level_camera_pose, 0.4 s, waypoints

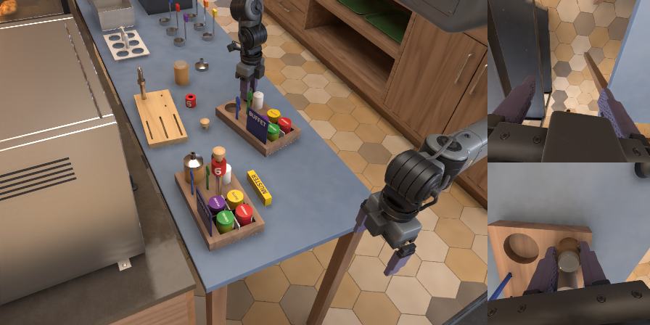R 56 791 1110, 0 100 0, 57 0 82, 33. L 299 672 440, 0 100 0, -38 0 92, 94. Base. Camera 851, 4 71 70, 100 -5 0
R514698528500600500557500582033 L575668360500600500462500592094 B500500500

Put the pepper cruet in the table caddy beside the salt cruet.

R514698528500600500558500582052
